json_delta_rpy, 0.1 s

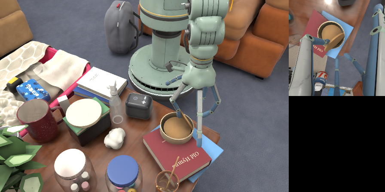R 639 -80 137, 9 3 -100, -7 100 2, 62, tips 0 -48 191, 138 -45 166, 19 26 191, -19 26 191, -138 -45 166. Camera 1075 -323 734, -66 12 -74, 18 98 0

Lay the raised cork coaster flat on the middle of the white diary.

{"arm": {"position": {"x": 0.2, "y": -1.4, "z": 0.1}, "grip": 0.29, "thumb": {"thumb_x": 0.0, "thumb_y": 1.5, "thumb_z": 0.0}, "middle": {"middle_x": -0.6, "middle_y": -1.3, "middle_z": 0.1}}}
